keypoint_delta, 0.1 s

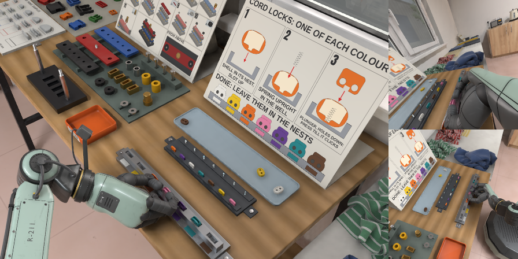R -63 682 514, 63 56 54, 65 0 -76, 10, tips 22 35 128, 24 75 131, 8 52 84, -13 49 74. Base. Camera 713, -1 70 72, 100 1 0

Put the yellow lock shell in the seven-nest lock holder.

R501490500497500504503500497t500498500i499502500m500500500r500500501 B500500500
